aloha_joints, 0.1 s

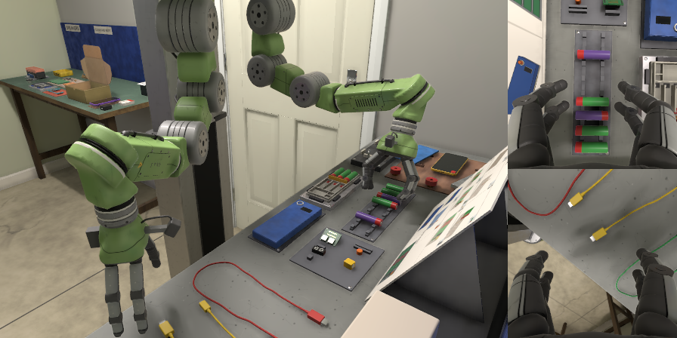R joints 71 -17 70 62 67 -154 50, 220 -570 83, 3 2 -100, 58 -82 0, 126, tips 18 -74 147, 18 74 147, -18 74 147, -18 -74 147. L joints -12 -5 69 39 69 -127 51, 508 5 66, -8 -38 -92, -98 19 1, 74, tips 18 45 146, 18 -45 147, -18 -45 146, -18 45 146. Torso joints 728. Base. Camera 638 -876 537, -46 77 -44, 87 50 -3
[-0.210, -0.093, 1.206, 0.681, 1.201, -2.217, 0.893, 0.59, 0.018, 0.045, 0.146, 0.018, -0.045, 0.147, -0.018, -0.045, 0.146, -0.018, 0.045, 0.146, 1.236, -0.301, 1.215, 1.088, 1.173, -2.682, 0.870, 1.00, 0.018, -0.074, 0.147, 0.018, 0.074, 0.147, -0.018, 0.074, 0.147, -0.018, -0.074, 0.147, 0.728, 0.000, 0.000, 0.000]

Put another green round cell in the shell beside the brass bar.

[-0.209, -0.100, 1.200, 0.662, 1.169, -2.170, 0.852, 0.59, 0.018, 0.045, 0.146, 0.018, -0.045, 0.147, -0.018, -0.044, 0.147, -0.018, 0.045, 0.146, 1.236, -0.296, 1.194, 1.098, 1.162, -2.669, 0.859, 1.00, 0.018, -0.074, 0.147, 0.018, 0.074, 0.147, -0.018, 0.074, 0.147, -0.018, -0.074, 0.147, 0.733, 0.000, 0.000, 0.000]
